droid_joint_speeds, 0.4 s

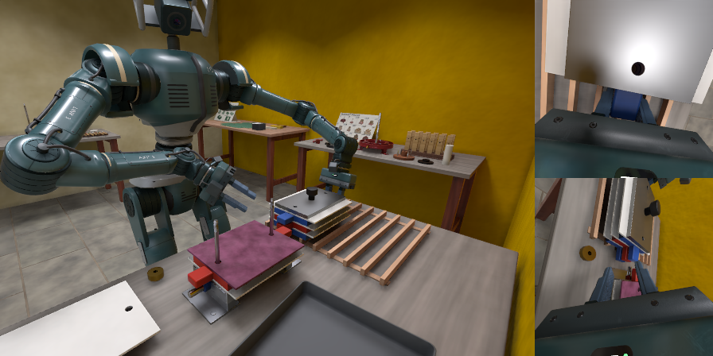R joints 54 43 -103 133 -12 -60 -6, 364 -28 114, 68 50 -53, 48 25 84, 38. L joints 61 50 -79 83 88 -69 -68, 485 258 39, -3 -26 -96, -99 11 0, 32. Torso joints 467. Base. Camera 828 -519 406, -59 74 -31, 78 63 2

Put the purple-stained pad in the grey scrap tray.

[-0.64, 0.03, -0.05, -0.23, -1.44, -0.59, 0.51, 0.87, 0.00, 0.00, 0.00, 0.00, 0.00, 0.00, 0.00, 1.00, 0.002, 0.000, 0.000, 0.000]
